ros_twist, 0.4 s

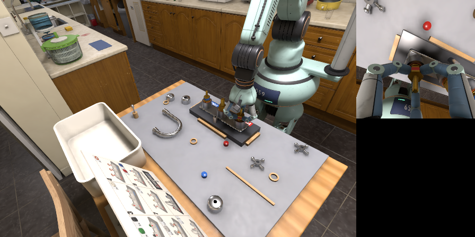R 401 81 949, 0 1 -100, -9 -100 -1, 20, tips 0 -18 132, 15 9 132, -15 9 132. Base. Camera 896 406 1472, -41 -63 -66, -77 62 -12

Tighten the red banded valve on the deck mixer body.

twist: {linear: {x: 0.000, y: 0.001, z: -0.001}, angular: {x: 0.01, y: 0.00, z: -2.13}}
gripper: {position: 0.005}
thumb: {thumb_x: 0.000, thumb_y: 0.000, thumb_z: 0.000}
index: {index_x: 0.000, index_y: 0.000, index_z: 0.000}
middle: {middle_x: 0.000, middle_y: 0.000, middle_z: 0.000}
cmd_vel: {linear: {x: 0.000, y: 0.000}, angular: {z: 0.000}}
